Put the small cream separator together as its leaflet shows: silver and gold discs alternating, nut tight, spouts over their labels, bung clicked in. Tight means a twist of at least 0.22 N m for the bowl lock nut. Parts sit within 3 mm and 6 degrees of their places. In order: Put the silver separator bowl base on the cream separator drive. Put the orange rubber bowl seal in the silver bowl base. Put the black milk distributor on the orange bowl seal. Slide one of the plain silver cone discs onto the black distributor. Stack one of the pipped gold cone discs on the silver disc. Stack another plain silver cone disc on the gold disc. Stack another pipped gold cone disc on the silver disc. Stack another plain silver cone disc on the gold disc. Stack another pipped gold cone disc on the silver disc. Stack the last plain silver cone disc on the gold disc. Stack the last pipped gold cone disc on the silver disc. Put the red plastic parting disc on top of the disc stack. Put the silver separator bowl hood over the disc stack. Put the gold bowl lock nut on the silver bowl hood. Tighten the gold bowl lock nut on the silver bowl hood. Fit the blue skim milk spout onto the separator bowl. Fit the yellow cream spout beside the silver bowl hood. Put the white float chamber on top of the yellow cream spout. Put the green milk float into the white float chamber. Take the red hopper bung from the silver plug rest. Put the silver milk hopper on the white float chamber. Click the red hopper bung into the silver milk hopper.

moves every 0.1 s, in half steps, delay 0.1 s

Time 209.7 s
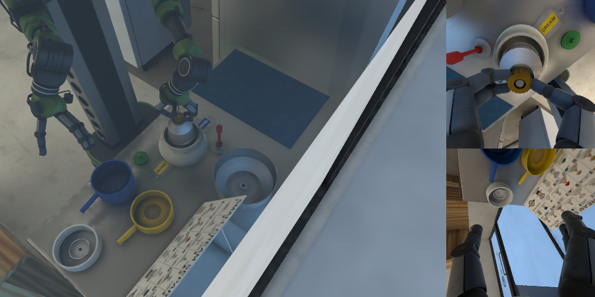C558 R398685365523576440594468495126t500425646i512574647m488574647e357659468 L465723417501600499402502521027t500522628i512478631m488479630e451641491

L496498503502642502500i500516492
L497498505502640502500
L497498505502640500500
L497498507502640500500
L499496506504632497500
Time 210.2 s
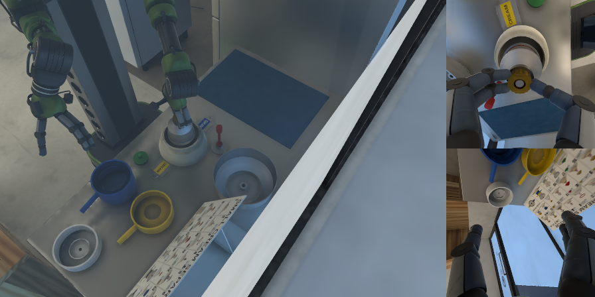C558 R398686365523576440594468495126t500425646i512574647m488574647e357659468 L465723417500600498469502595026t500521628i512478631m488479630e449629476

L499496506504612497500
L499496506502588498500
L499496506502566498500
L499498506502554498500
L501498504502550498500
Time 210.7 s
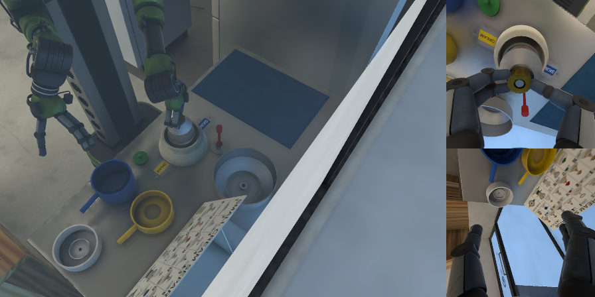C558 R398685365523576440594468495126t500425646i512574647m488574647e357659468 L465723417499600499533501594027t500521628i512477631m488479630e443634479

L501498504500548498500
L501498504500548498500
L499496504500548498500
L499496504502548498500
L499498504502546498500
